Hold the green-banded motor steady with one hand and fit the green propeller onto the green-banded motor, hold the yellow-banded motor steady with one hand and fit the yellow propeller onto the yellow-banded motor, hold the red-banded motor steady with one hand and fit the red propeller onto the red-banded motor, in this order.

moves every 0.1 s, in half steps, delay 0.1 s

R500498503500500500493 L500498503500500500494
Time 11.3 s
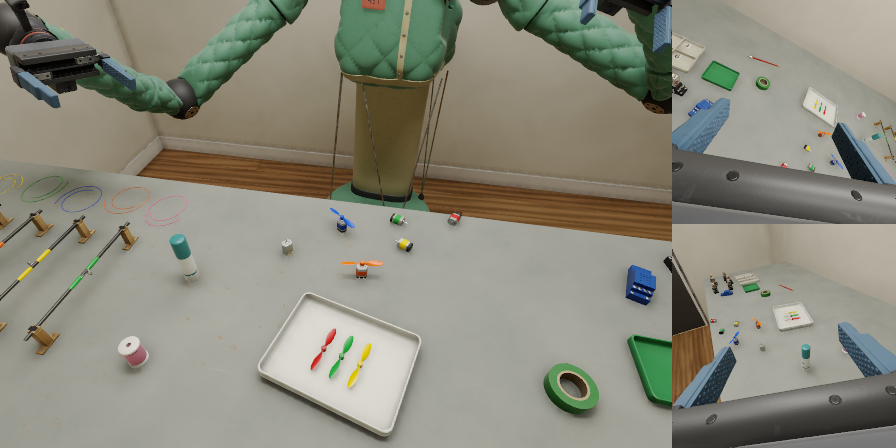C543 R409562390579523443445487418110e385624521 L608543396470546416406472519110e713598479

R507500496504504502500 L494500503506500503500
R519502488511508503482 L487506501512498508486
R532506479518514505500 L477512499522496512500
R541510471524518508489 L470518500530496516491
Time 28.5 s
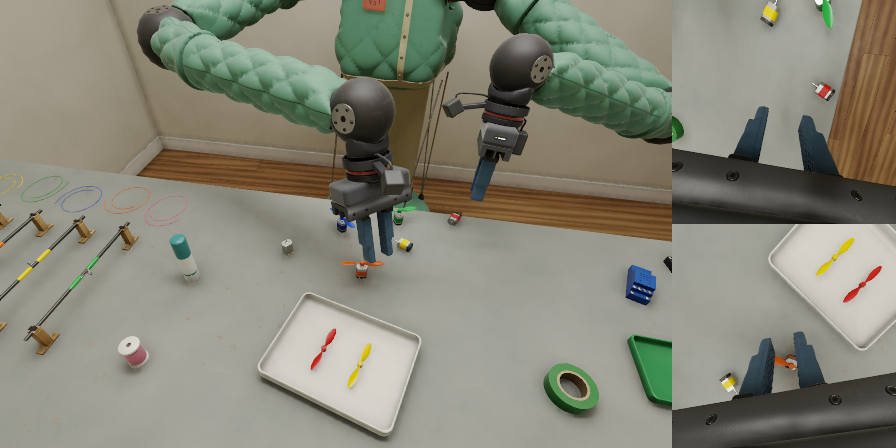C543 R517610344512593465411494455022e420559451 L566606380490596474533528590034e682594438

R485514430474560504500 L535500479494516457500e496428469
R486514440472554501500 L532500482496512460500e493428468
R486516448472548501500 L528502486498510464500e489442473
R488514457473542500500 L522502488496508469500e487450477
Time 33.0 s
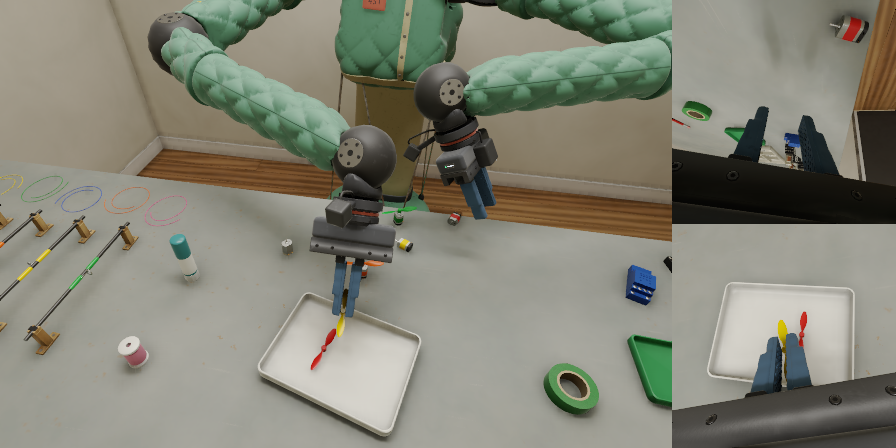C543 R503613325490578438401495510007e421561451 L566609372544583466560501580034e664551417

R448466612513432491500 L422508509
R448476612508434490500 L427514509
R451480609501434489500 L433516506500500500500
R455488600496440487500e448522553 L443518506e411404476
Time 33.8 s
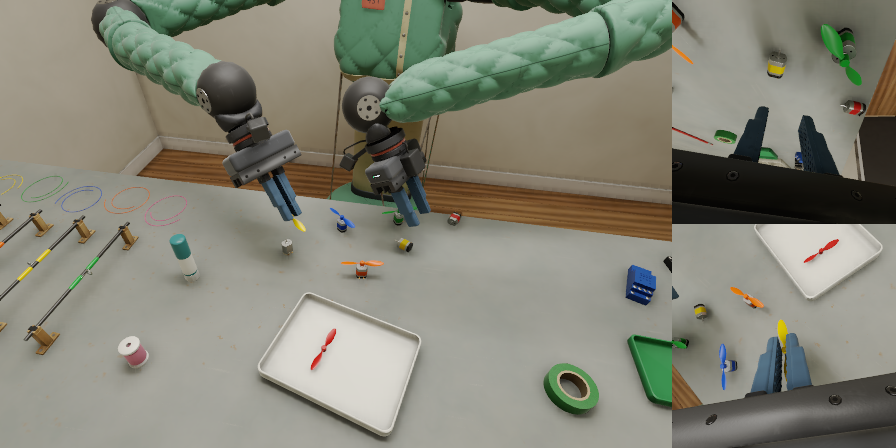C543 R483605366546578458429504430007e378563488 L539615374545582466560500580034e635534407

R484504542489466488500 L480510502
R487504536488470489500 L481510503
R490502531489476491500 L483508505
R492502524490480492500 L484508503
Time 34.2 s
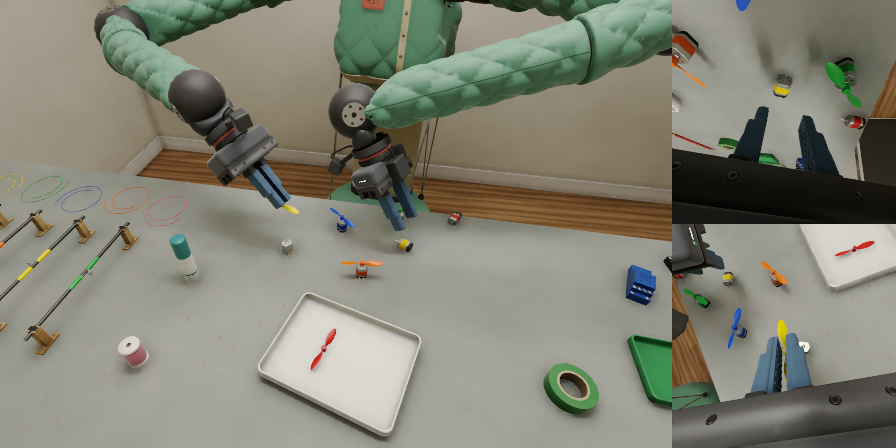C543 R479606375562571465449503414007e372570498 L534618374545583466560500580034e630536405

R493500519492484494500 L486508502
R498500510
R501498504499498499500 L499500501
hold
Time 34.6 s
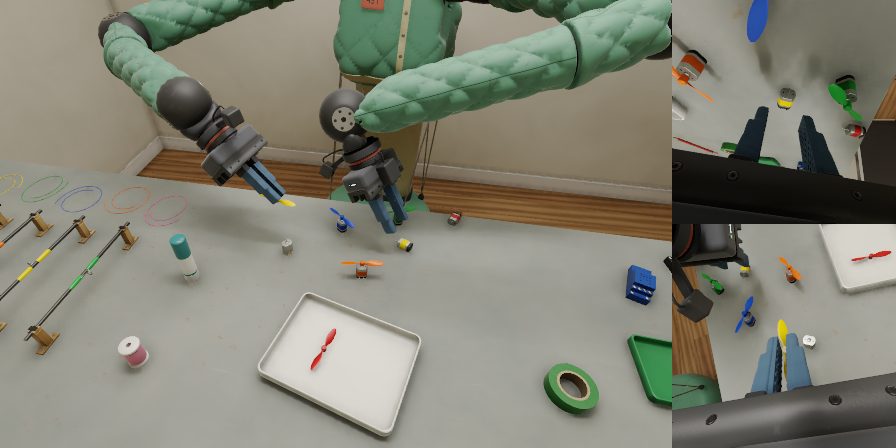C543 R476607379568566469459500409007e371575503 L530620374545583466560500580034e627537405

hold
hold
hold
R503498500 L503498503
hold
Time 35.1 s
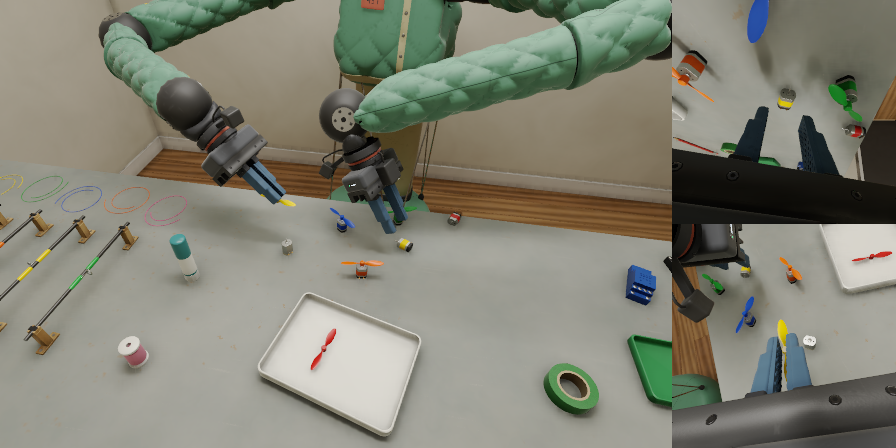C543 R477607379569566469459500409007e371575503 L530620375545583466560500580034e626537405

L504498502
R504496502
hold
hold
L512512495
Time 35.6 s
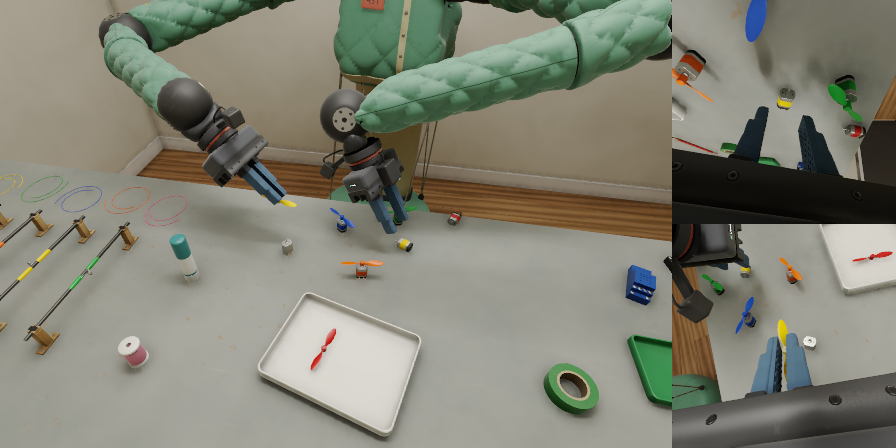C543 R477607379569566469459500409007e371575502 L530620375545583466560500580034e627537405

L522528488
L526536487500502500500
L519532488
R501496501500498500500 L512526495
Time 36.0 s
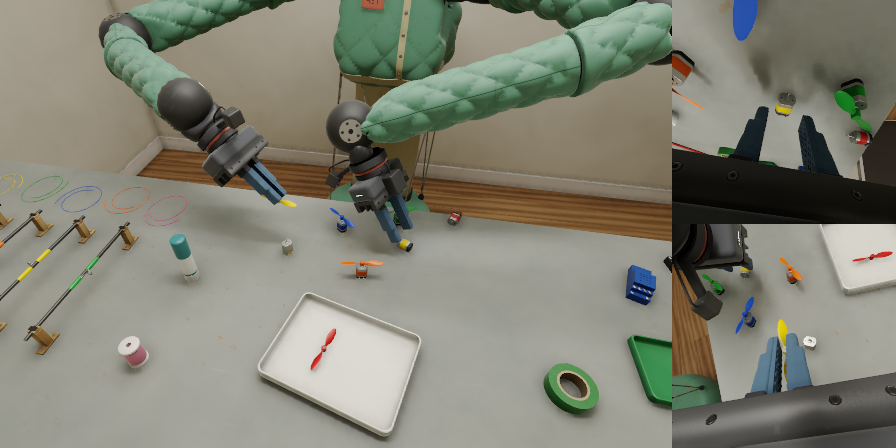C543 R477607379569566469458500409007e371575502 L534625373545583466560500580034e629540405

L507518499
L503510500
hold
hold
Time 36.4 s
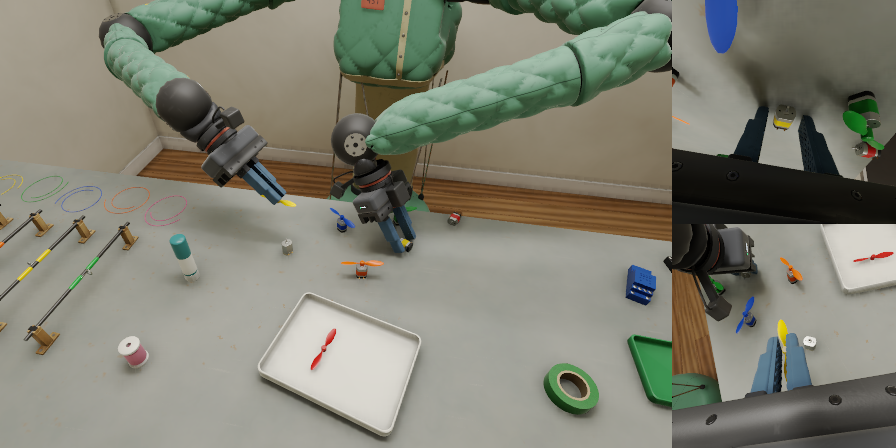C543 R477607379569566469459500409007e371575502 L535630372544583466561500580034e629542405

L504496502500500500491
hold
hold
hold
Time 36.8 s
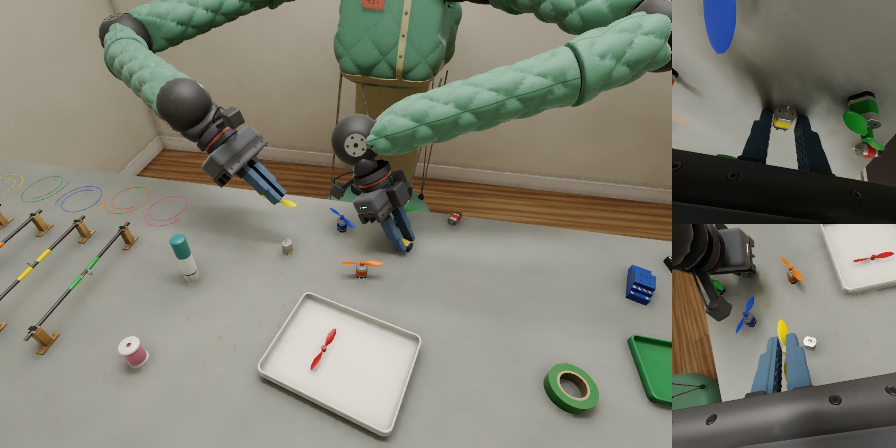C543 R477607379569566469459500409007e371575502 L535629372545583466561500580025e630542405

L501498501500500500494
hold
L501498501500500500494
hold
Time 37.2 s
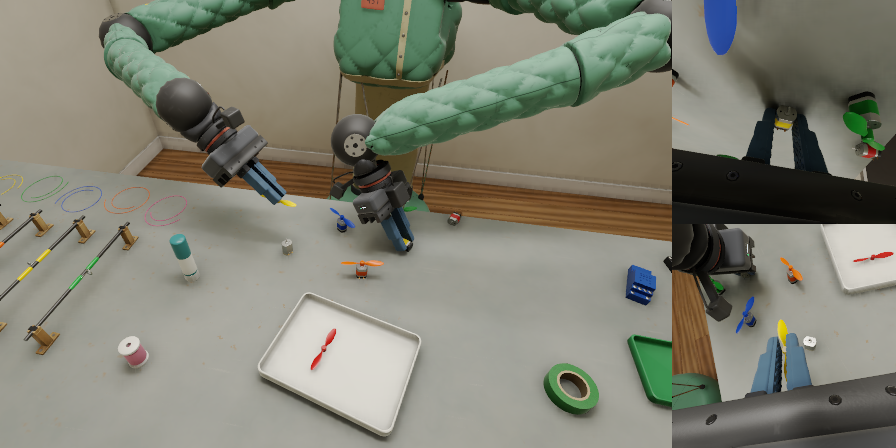C543 R477607379569566469459500409007e371575502 L535630372545583466561500580019e629542405

hold
hold
R514494501 L501474501501500504500
R527492500 L501452501504498510500
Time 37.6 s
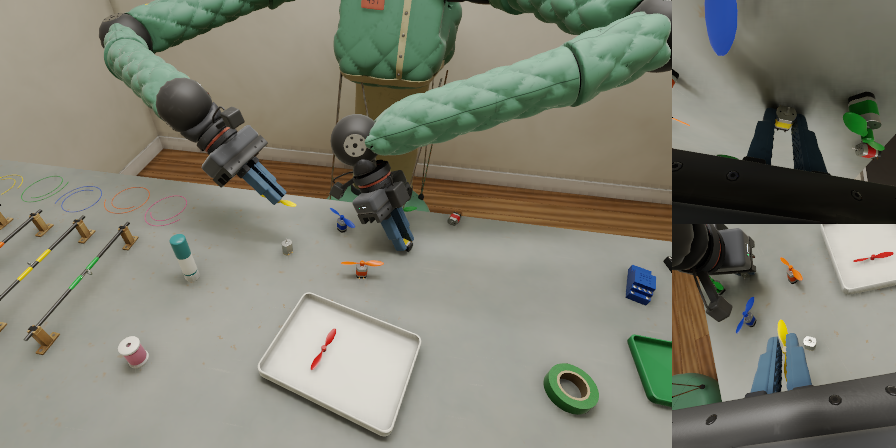C543 R477607379569566469459500409007e371575502 L535629372545583466561500580019e629542405

R534490499 L503452500509496519500
R535492500 L503470503516496529500
R544494498 L504478502521496541500
R555496499 L501480501524494548500
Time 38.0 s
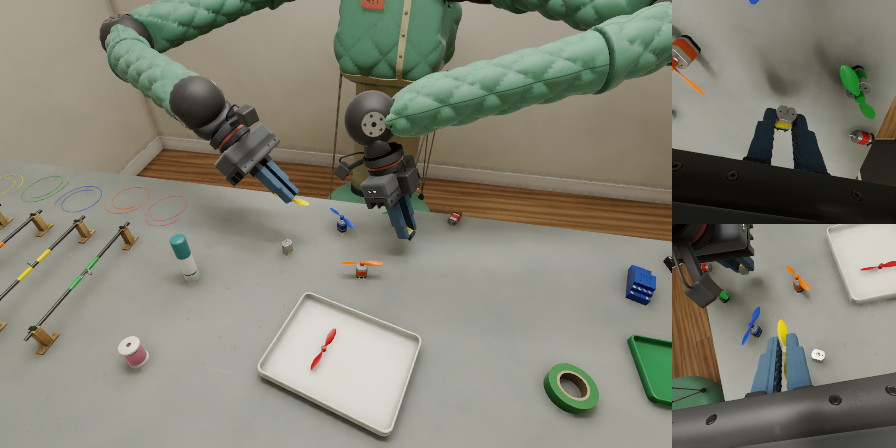C543 R484606378569566469459500409007e373575499 L535621372531592474558503581019e637540407

R568500498e529504458 L501484501527494554500
R574504498 L501484501530494557500
R580506496 L501488501532494560500e579554534
R580508496 L501492501534492561500e569560535
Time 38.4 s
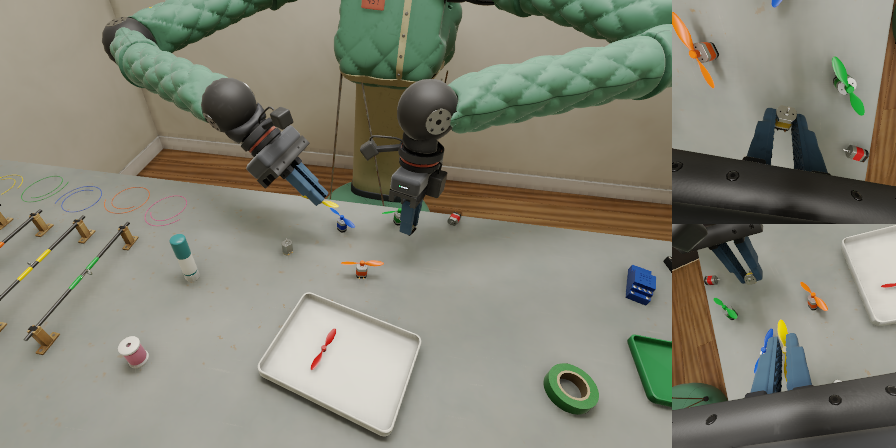C543 R498606377569566469459500409007e378575492 L535618372495600494553508585019e656548413

R575514497 L499500501535492560500
R567514496500502500500 L499504501535494557500
R560520497 L497510503533496554500
R552516498 L499512501531496550500
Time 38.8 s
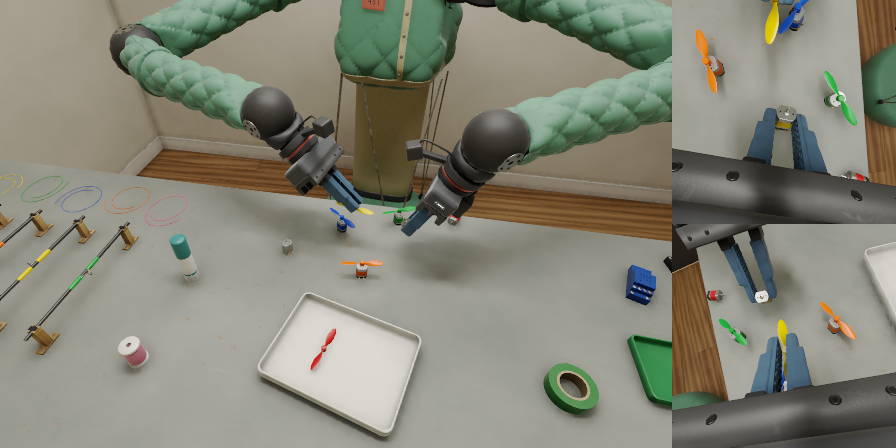C543 R513610376569566469459500409007e385576483 L535619372455588517545506589019e670560421

R540514499 L498512504528496542500
R531510502 L497512503524496535500
R525510501 L497510503518498529500
R523508501e521506481 L499512501514498525500
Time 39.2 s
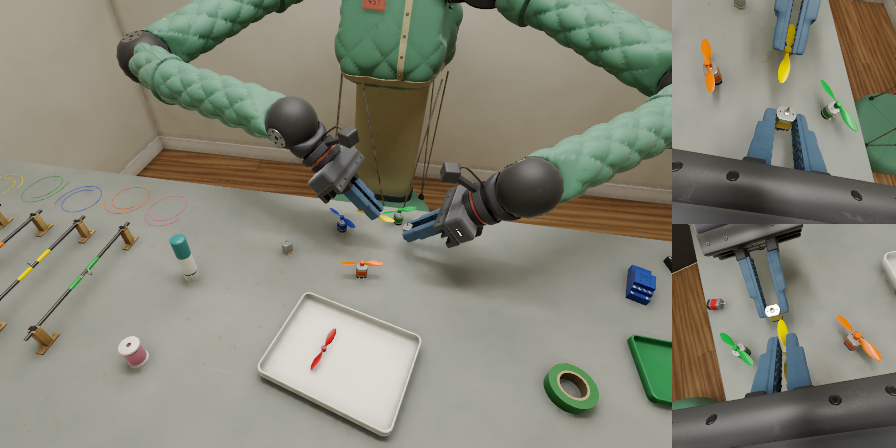C543 R521613375569566469459500409007e390578478 L535621372432567530542502591019e676573427

R521508502 L500520503510498518500
R517506501 L500528503508498512500
R515508502 L497528503
R514506501 L497522503e483514493
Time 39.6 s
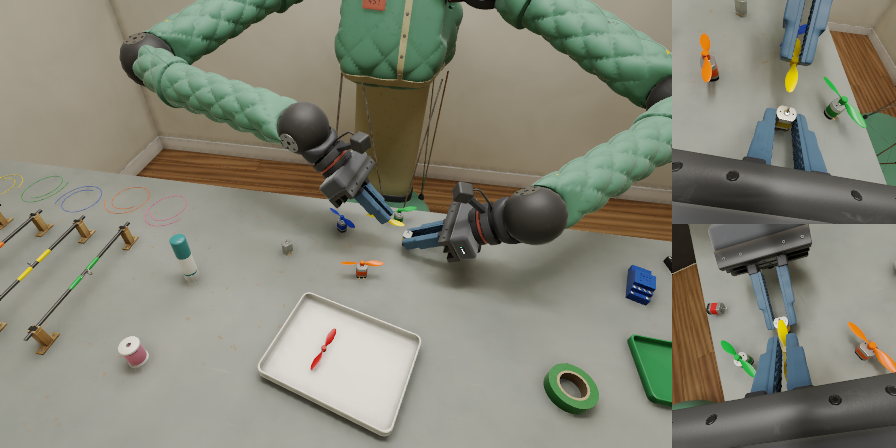C543 R526616375569566469459500409007e393579476 L535627372424556533540500591019e677581430

R510502502 L497510503
R503498503 L500500503
L500500503
hold
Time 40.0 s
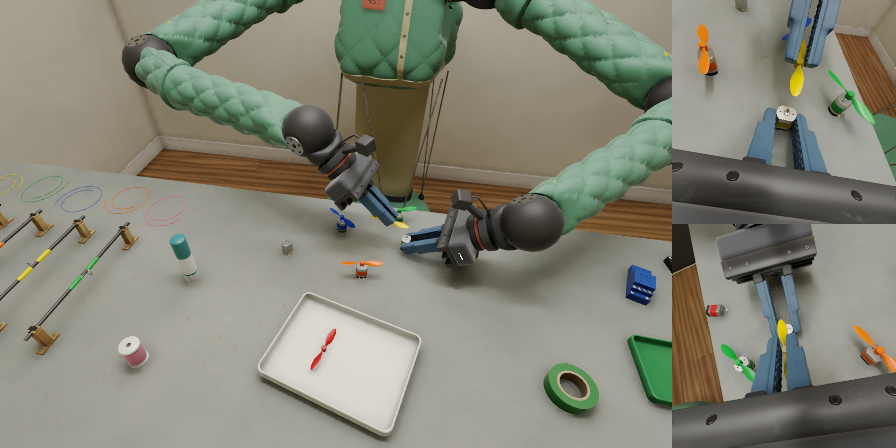C543 R528617375569566469459500409007e394579475 L535629372424555533540500592019e677582430

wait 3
R497498503
hold
R497496503
hold
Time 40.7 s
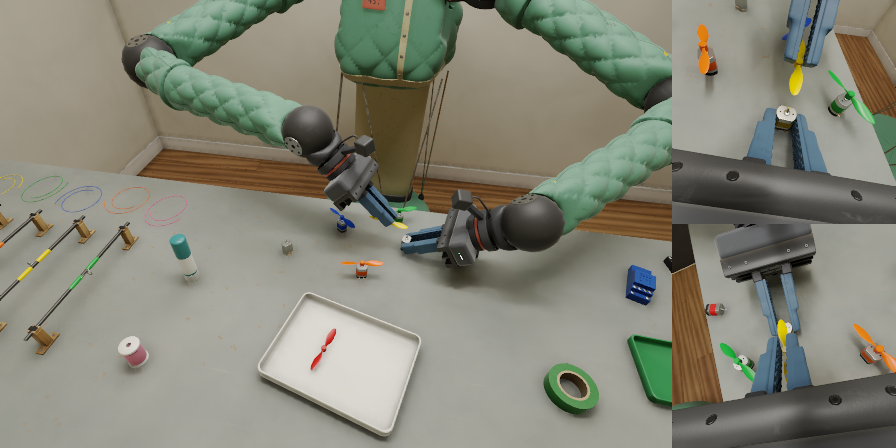C543 R527617375569566469459500409007e394580475 L535629372424555533540500592019e677582430

hold
R517500495
R533502486
R539504484
R533502486
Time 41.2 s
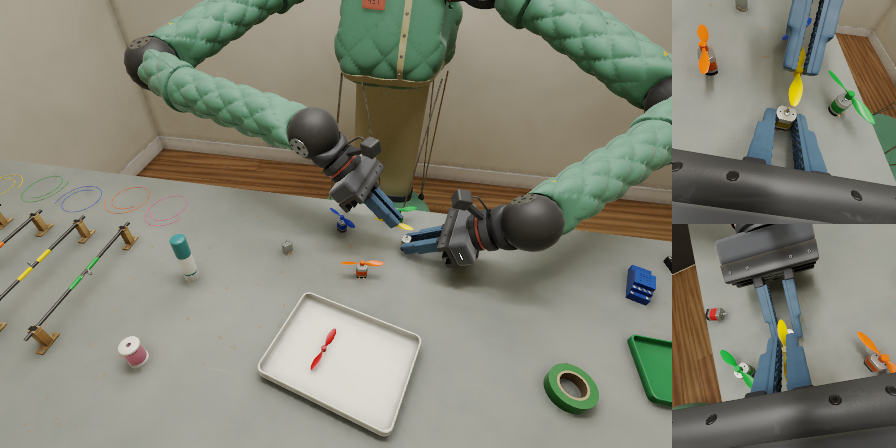C543 R531617374569566469459500409007e397580472 L535629372424555533540500592019e677582430

R523504493
R511506498
R503506500
hold
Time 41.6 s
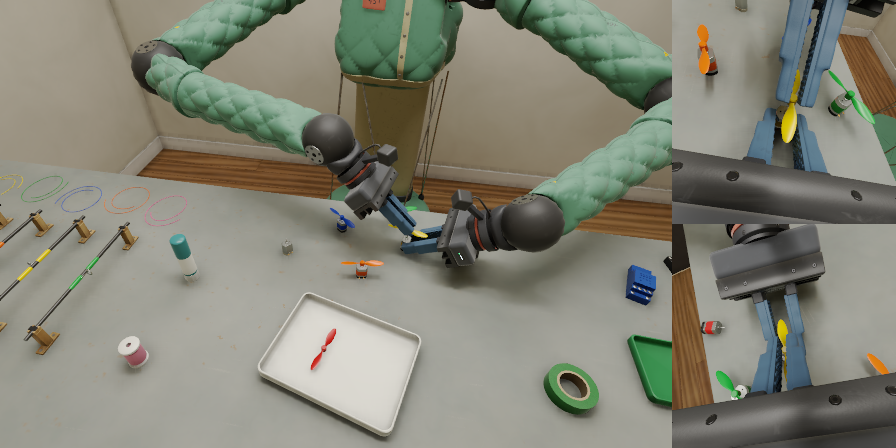C543 R536619371569566469459500409007e401581469 L535629372424555533540500592019e676582430

hold
R500496503
hold
R500498503
R498500504
R498500504
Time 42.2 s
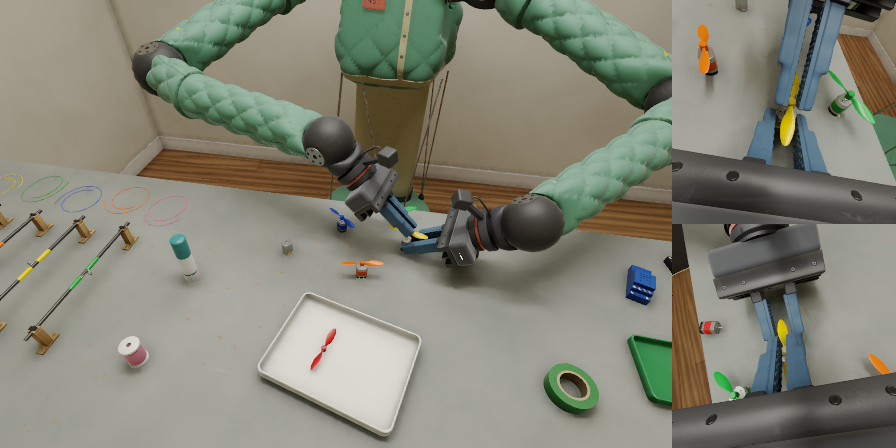C543 R536620371569566469459500409007e401581469 L535629372424555533540500592019e677582430

R498500504
R500502503
R499504501
R500508503
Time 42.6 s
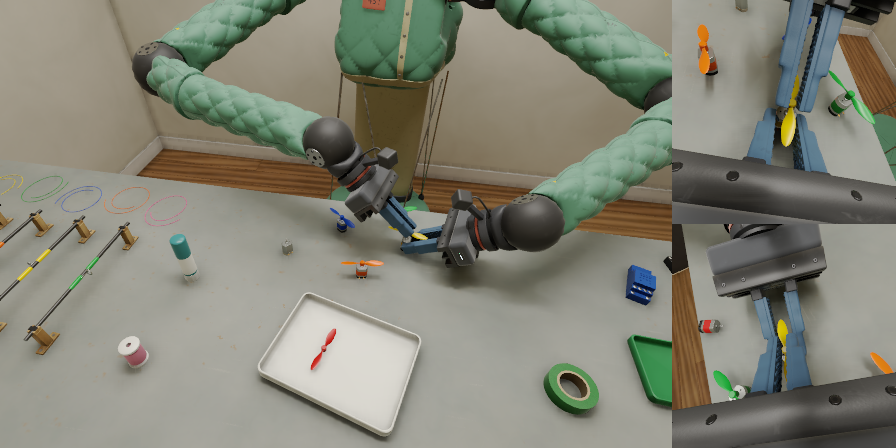C543 R536620371569566469459500409007e401582469 L535629372424555533540500592019e677582430

R500512503
R498512504
R498516504
R500516503
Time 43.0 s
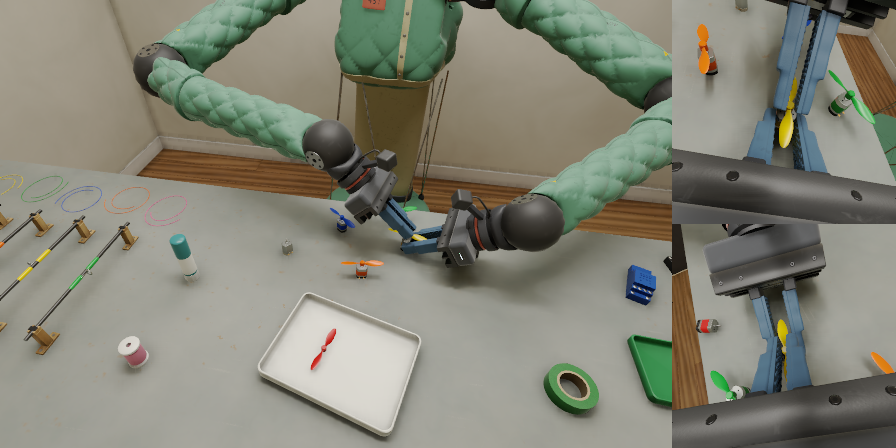C543 R536621371569565468459500409007e401583469 L535629372424556533540500592019e676582430

R500516503
hold
hold
R498502504
R498496504
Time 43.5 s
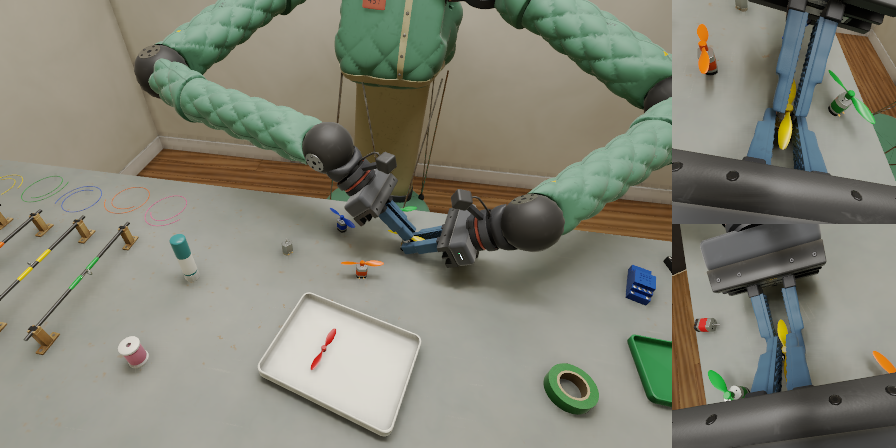C543 R536622371569565468459500409007e401584469 L535629372424556533540500592019e676582430

R500494503
hold
hold
hold
R498494504
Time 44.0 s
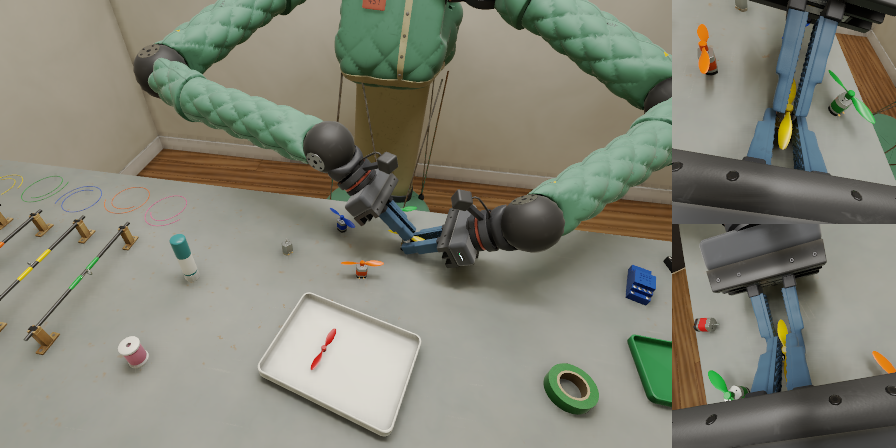C543 R536622371568566469459500409007e401583469 L535629372424555533540500591019e677582430

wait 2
R498496504500500500515
L499498501499500499515
hold
R499498501
hold
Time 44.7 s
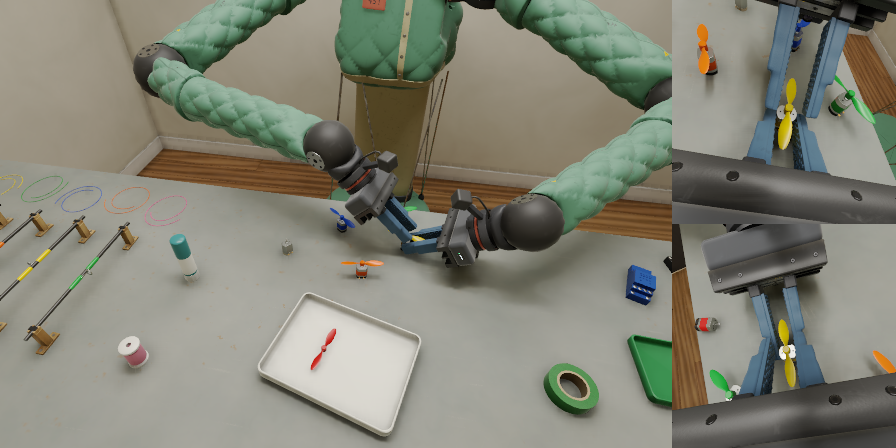C543 R536622371568566469459500409022e401583469 L535629372424556533540500591022e676582430

L498496504
hold
R498496504 L501494501
R493488507 L509484498
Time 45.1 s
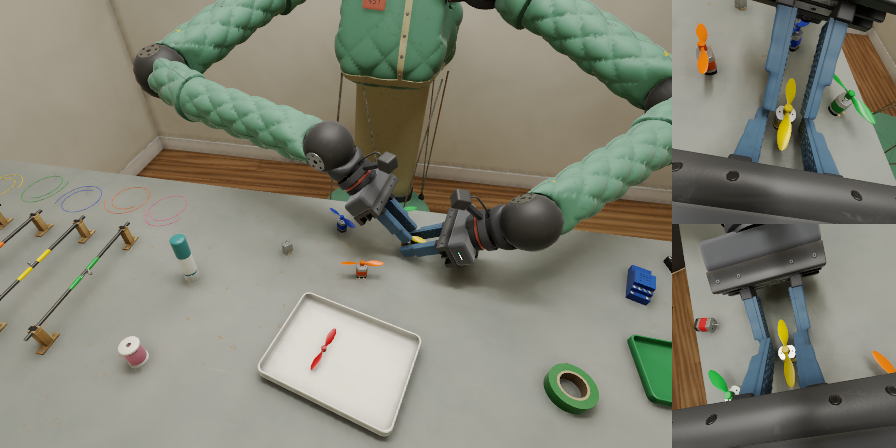C543 R536622371568566469459500409022e401583469 L535629372424556533540500591034e677582430

R484478509 L517472492
R477464513 L529456490
R471456516 L538444485
R469454517 L538444485
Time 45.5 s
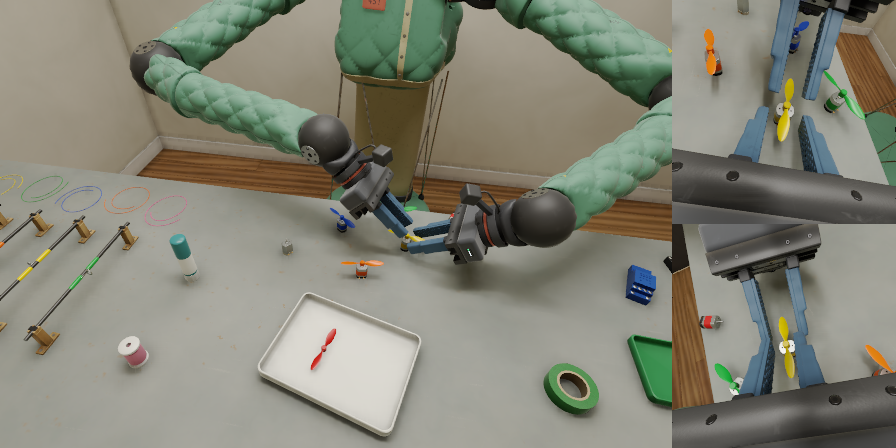C543 R533618372568566469459500409022e399581471 L538624370424556533540500592034e679580431

R472460514e484484509 L530454489
R484474509e494492503 L519472494
Re503500497 L506486497
hold
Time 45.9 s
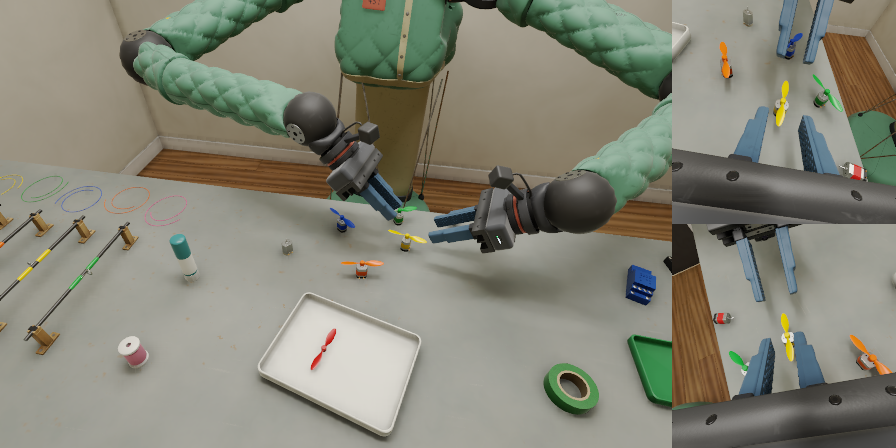C543 R528611375568566469458500409022e394577474 L545615367424556533540500592034e682576432

hold
hold
hold
L497496503
R497496503 L496496504
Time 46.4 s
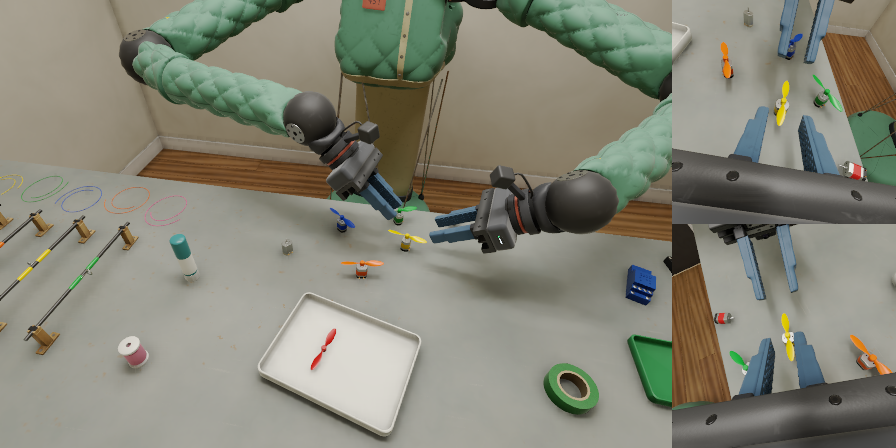C543 R528611375568566469459500409022e394576474 L545615367424556533540500591034e682576432

R497496503
hold
hold
R494492497503506503500 L501494504506498492500
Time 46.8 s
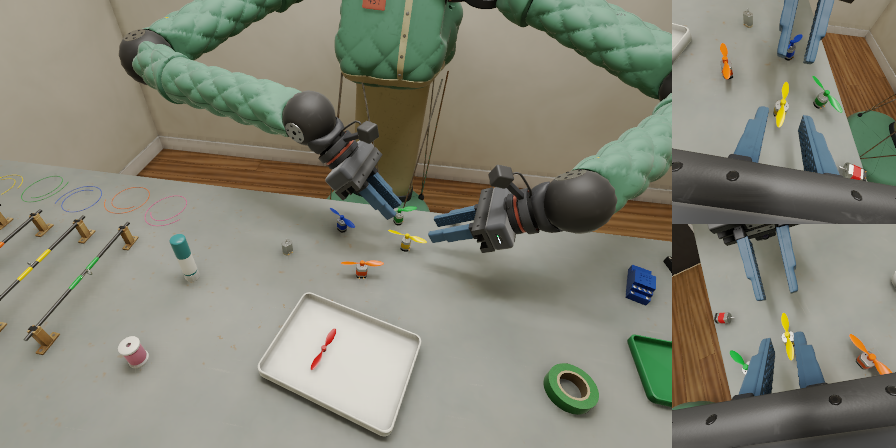C543 R528611375568566469459500409022e394576474 L545615367424556533540500591034e682576432

R486490491507514505500 L503492506511496482500
R480484483510522508500 L502488509516492472500
R473486476511528509500 L505488512519490467500
R465480467511534512500 L511484515520486460500e476456473
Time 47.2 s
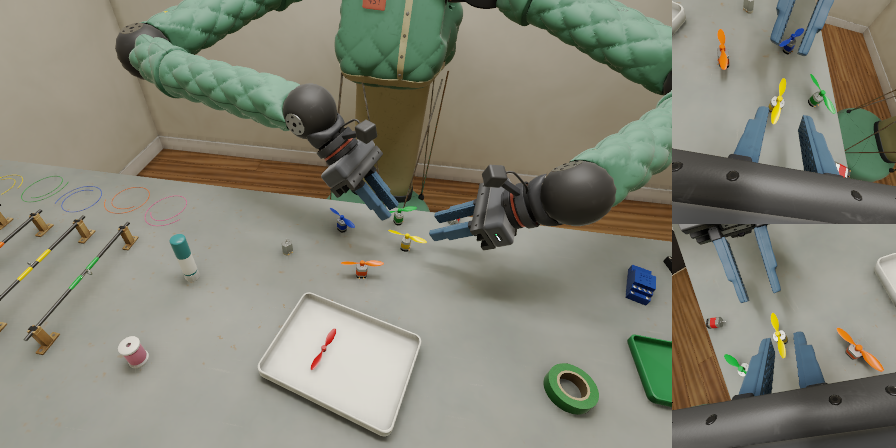C543 R525609372562570465448503414022e394573473 L545614368431563536536487592034e681572430

R454480458514540512500 L513484518525484453500e470450470
R445478448512546513500 L513486520525482447500
R435480440512552513500 L516488523524478443500
R431482436509554513500 L518492526523476442500
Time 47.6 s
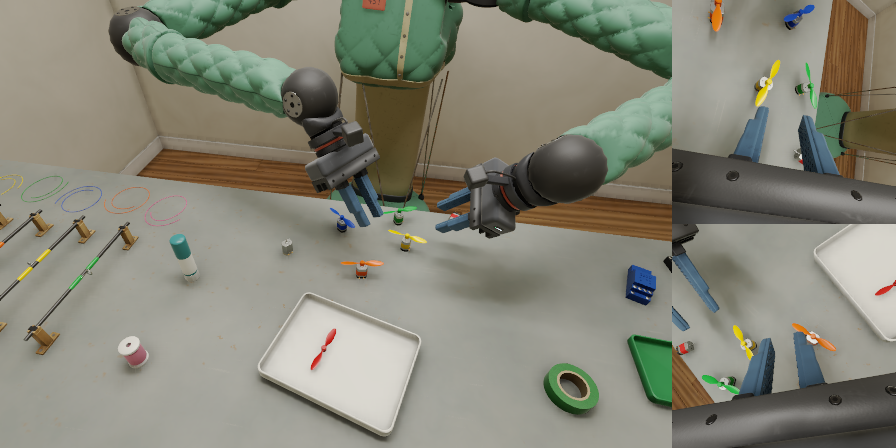C543 R515605361543579456425504434022e395564469 L548612372451577541515461591034e677562426

R427484428505556512500e530470470 L520494528521476440500
R425488425501558510500e531478472 L518498529517474439500
R422492425495558510497e533482471 L518500529514474438500
R422500428492556510500e535496471 L520506528512474438500e446466473
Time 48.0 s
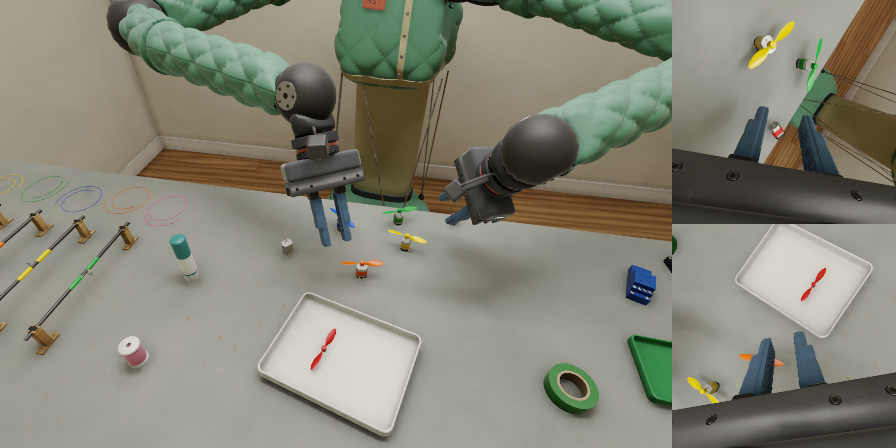C543 R500603346517583447405500470022e399557465 L552611377478586546478450583034e671552421

R424502428490556507497e538506471 L520510528510474437500e444466467
R434502436486550505500 L517508525506474441500
R440508446484546503500 L514514525503478446500
R453508457484540503500 L512512519501482453500
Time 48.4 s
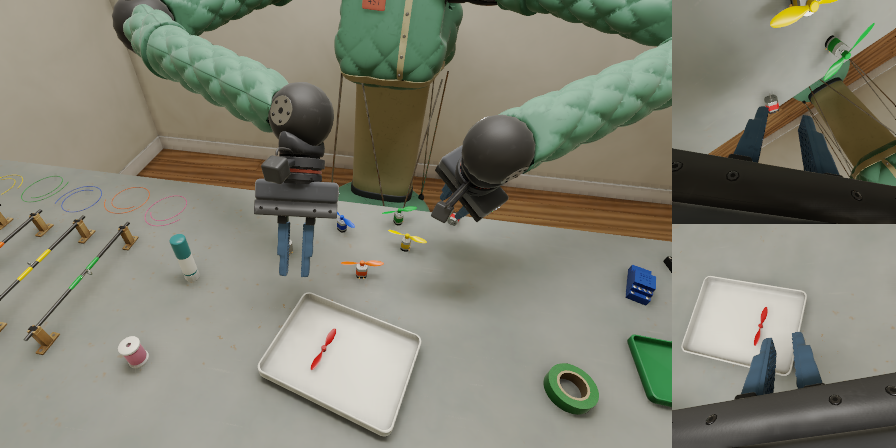C543 R485604331492578439400495508019e405555460 L557614382506586550443462573034e663544416

R462506464484534503500 L509510516499484457500
R469506472486528502500 L508510515498484462500
R474506477486526502500 L506510513498486464500e449494479
R480506483487522501500 L504508510499488469500e447480480
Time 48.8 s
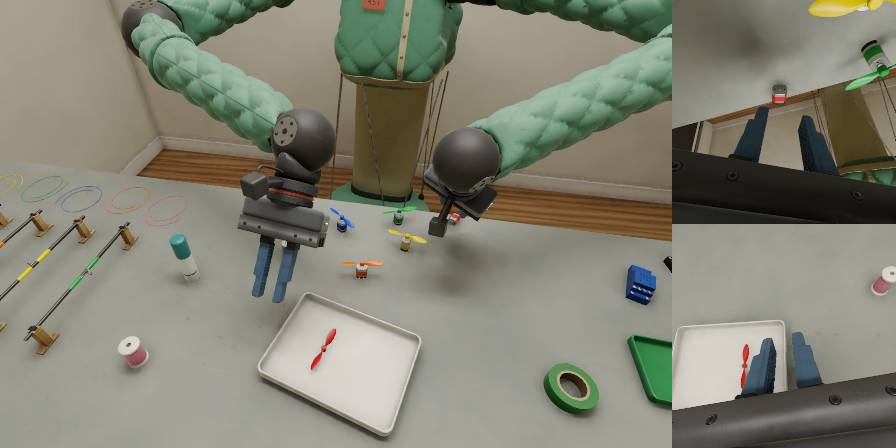C543 R477606323476572435405496532019e409558457 L559617385525582552426482564034e656541413

R482504486487520501500 L502506509497490473500e446468482
R483504491490516501500 L503504506497492479500e454480485
R490500492490512501500 L503502506498494483500
R494500497 L501502504499498490500
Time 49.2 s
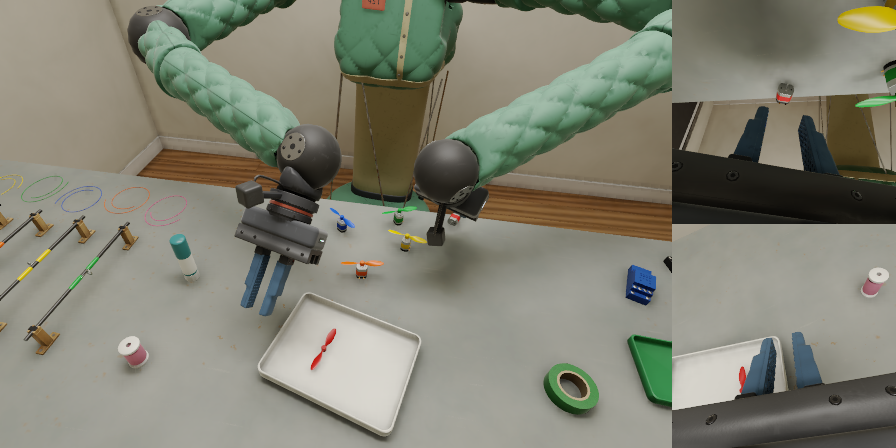C543 R474608320466566433410499544019e412560456 L560619386536576553419497559034e648535411

L500498503499500496500
R497496503500502500500
L498496504
hold
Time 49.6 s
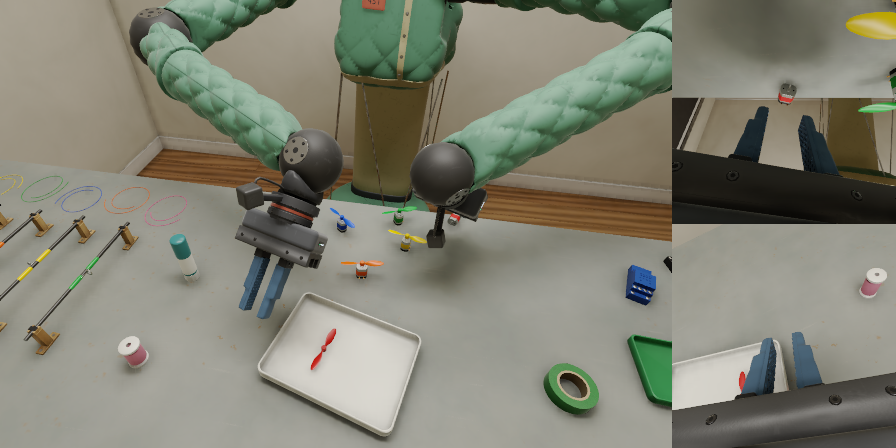C543 R474608320465565433411500546019e413561455 L560619386538575553419500559034e646534410

L501500504
L505514512
L510528520
L512534522
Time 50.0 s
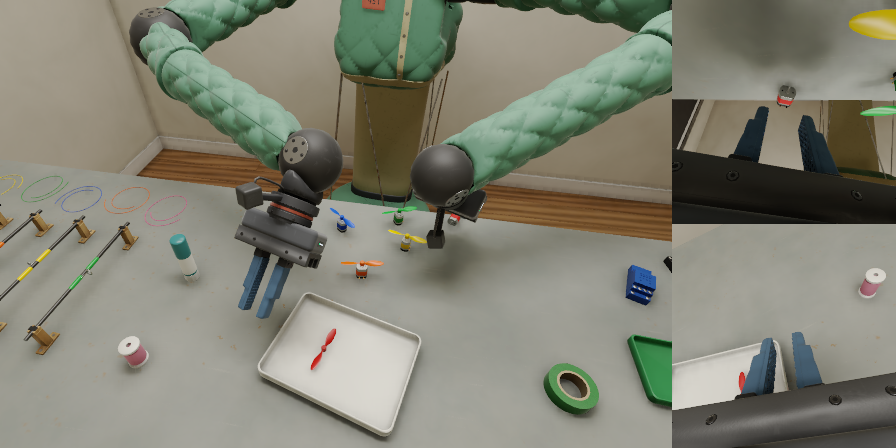C543 R473608320465565433411500546019e413561455 L561622388538576553419500559034e647535410

L510532518
L506526513
L502518509
L500508503
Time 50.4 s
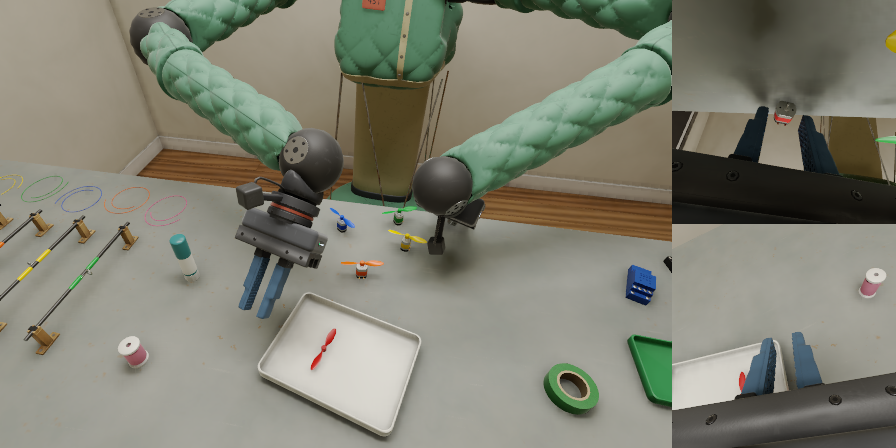C543 R474608320465565433411500546019e413561455 L563628391538576553419500559034e649539411

hold
hold
L500496503500500500491
hold
hold
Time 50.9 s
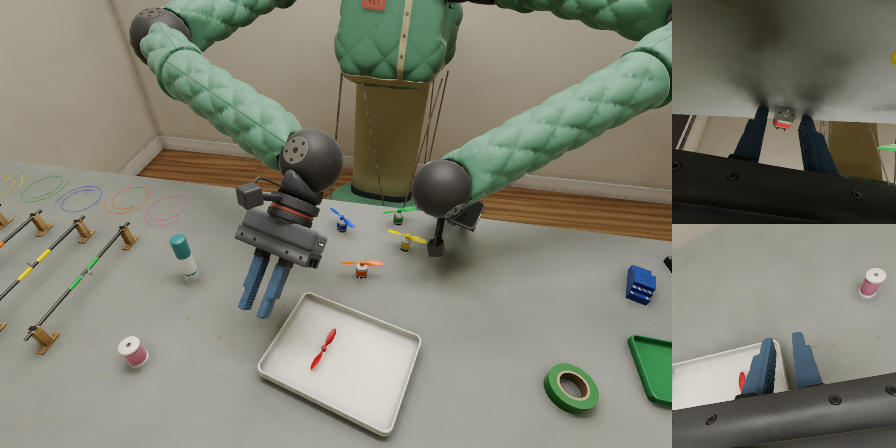C543 R473608320465565433411500546019e413561455 L563629391538575553419500559034e649539411

hold
L500498503500500500494
hold
L500496503500500500494
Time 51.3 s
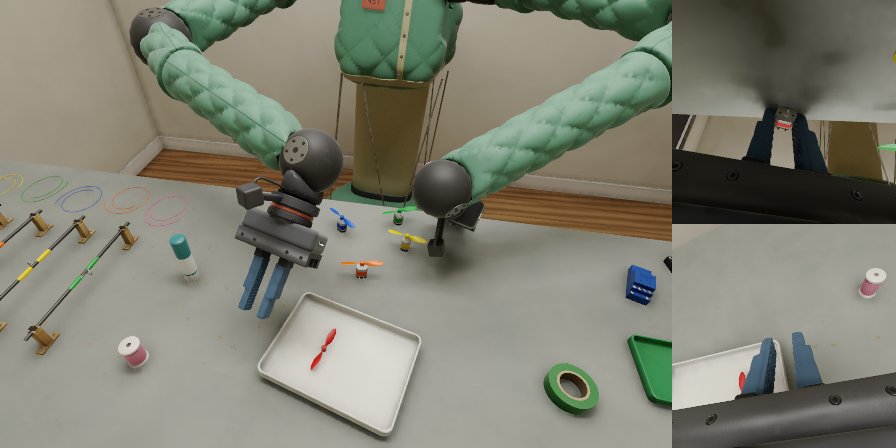C543 R474608320465565433411500546019e413561455 L563629391538575553419500559019e649539411

hold
hold
L497498503
hold
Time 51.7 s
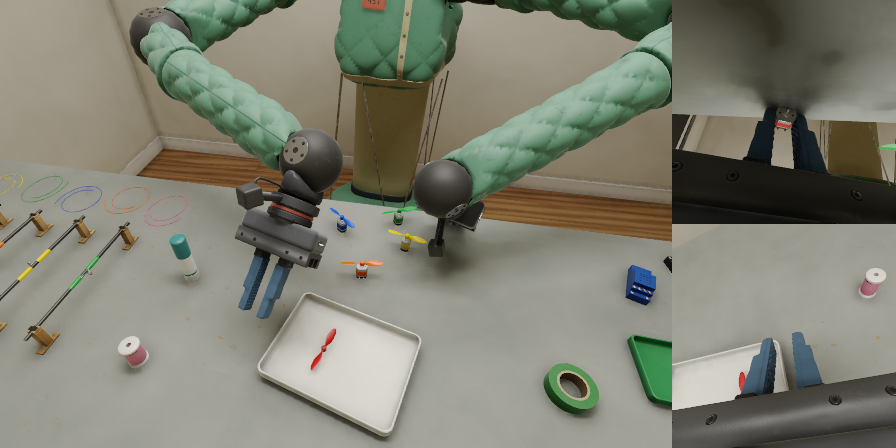C543 R473608320465565433411500546019e413561455 L563629391538575553419499559018e649539411

hold
hold
R506498503 L500474503497500503500e493490498
R511498503 L500452503497502508500
R517496504 L499452501495506518500
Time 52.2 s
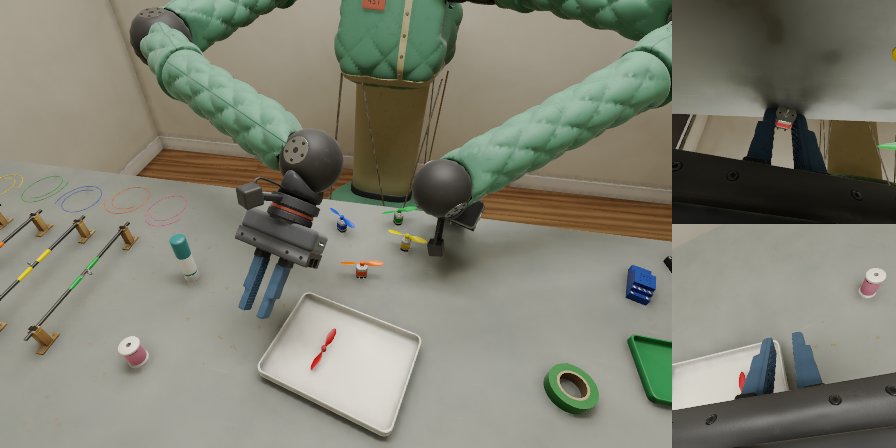C543 R474608320465565433411500546019e414561455 L563628391538576553419499559018e649538411

R517496504 L499468501494508529500
R518500502 L499478501490512539500
R520500504 L500482503485514546500
R525502504 L499482501483518553500
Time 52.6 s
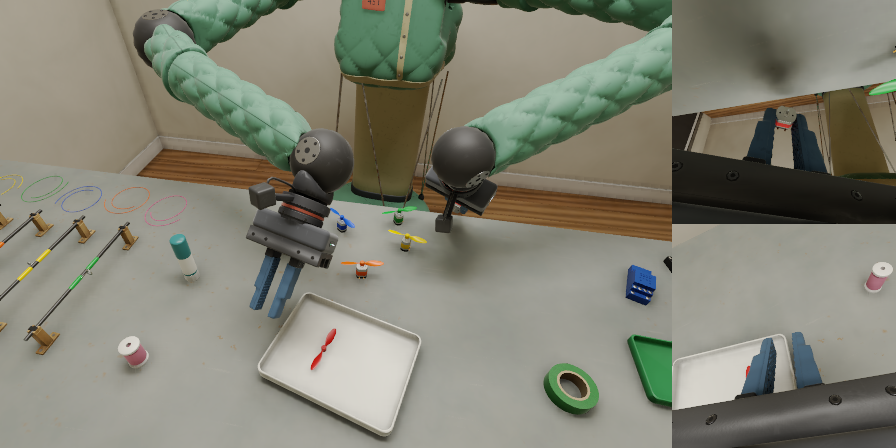C543 R478608320465565433411500546019e416561454 L563621391525585547424487564018e659536415

R529504506 L499482501480520558500
R532508506e532508482 L499486501477520558500e583526547
R535510506500500497500 L499488501474522558500
R534510505 L497494500472522558500
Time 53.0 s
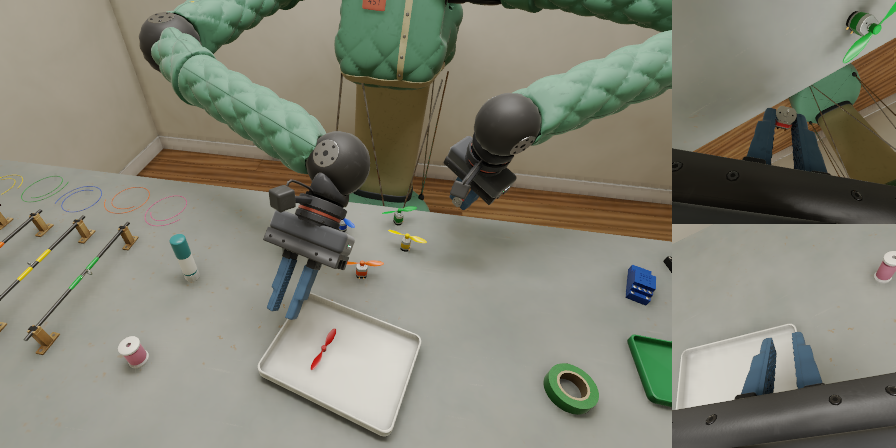C543 R484610320465565433411500546019e419562452 L563618391495594533443470576018e678540425

R531512504 L499500501467522556500
R528512504 L499504501466520555500
R525512504 L499508501463520552500
R522510504 L499510501465518548500
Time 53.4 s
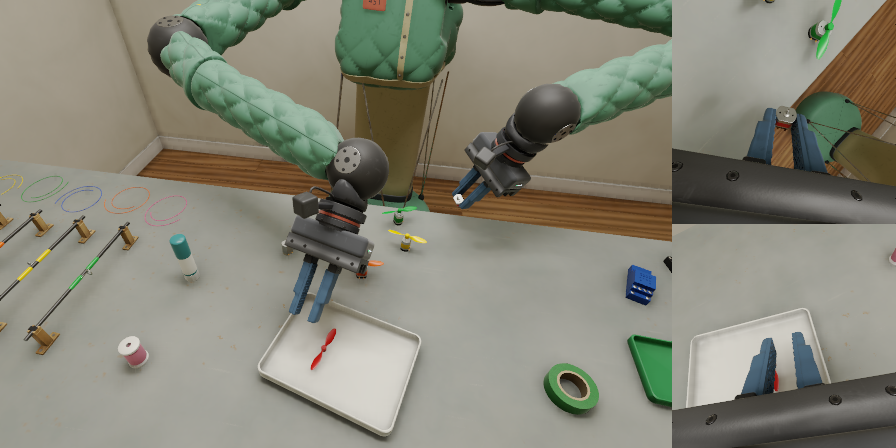C543 R491613321465566433411500546019e423564450 L563618390461591515469472591018e695547439

R520508504 L499512501468514542500e542530546
R514506504 L499512501473512535500e529528535
R508504503 L499510501474510528500
R506506503 L499512501478508523500
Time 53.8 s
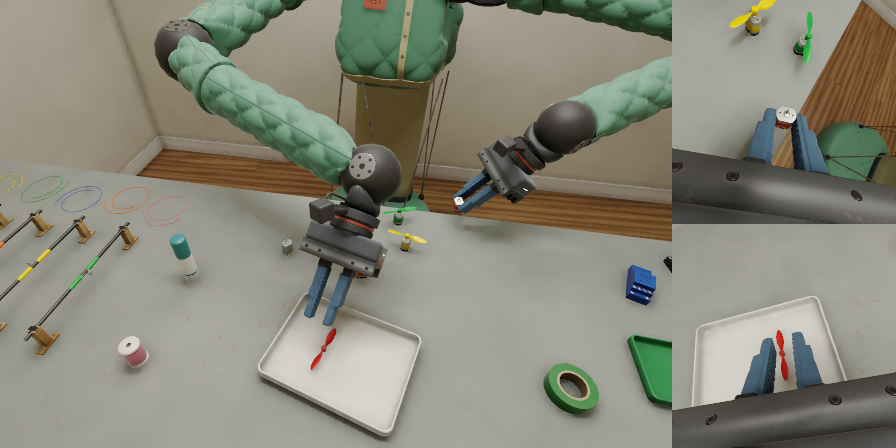C543 R495615321465566433411500546019e426565449 L563621390436577501486487598018e706553450

R507504502 L499512501484504518500
R507502502 L497518503489504512500
R508504503 L497526503492502510500
R508504503 L498528504
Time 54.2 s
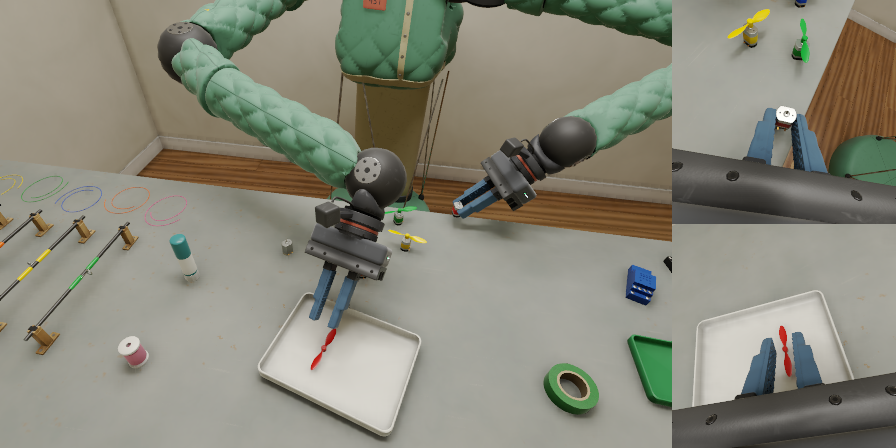C543 R497617321465566433411501546019e427566448 L563624390426567495492498600018e709557455

R508504503 L500522503499500501500
L500510503
hold
hold
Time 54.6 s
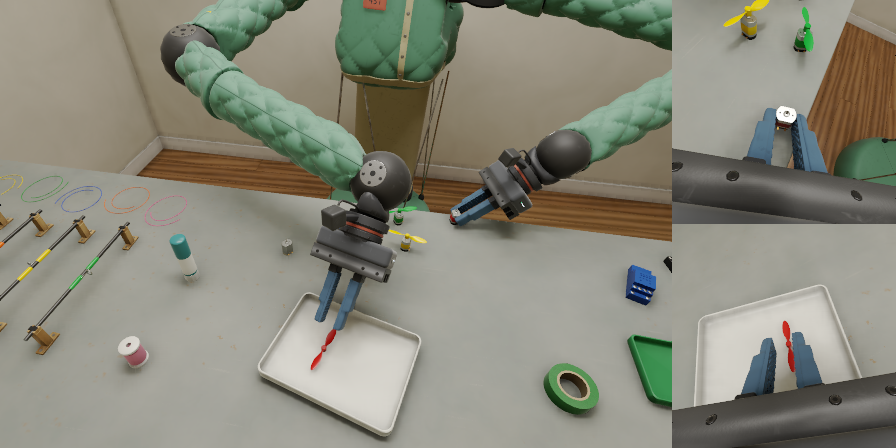C543 R499618321465566433411501546019e428567448 L563629390424565494492500600018e709560456

R493514493
R488530484500500503500
R487536482
R488530487
